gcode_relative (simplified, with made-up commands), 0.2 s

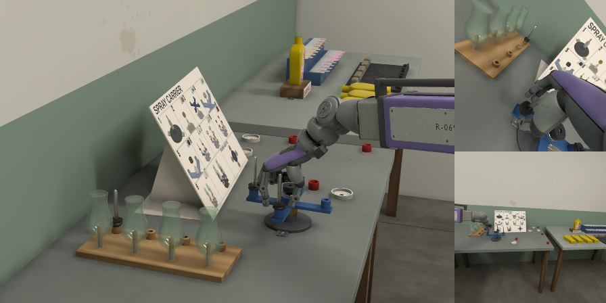R 562 -305 90, 0 0 -100, 100 0 0, 38, tips 15 20 122, 24 73 123, 6 73 123, -8 30 71, -18 31 64. Base. Camera 240 1141 720, 27 -90 -33, -95 -30 2

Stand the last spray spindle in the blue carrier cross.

G91 G1 X-0.4 Y0.4 Z27.0 A0.0 B0.0 C0.0 S36.8
M100 (thumb) -0.3 1.4 0.0
M100 (ring) 0.2 1.0 3.8
M100 (little) -0.4 0.9 -0.2
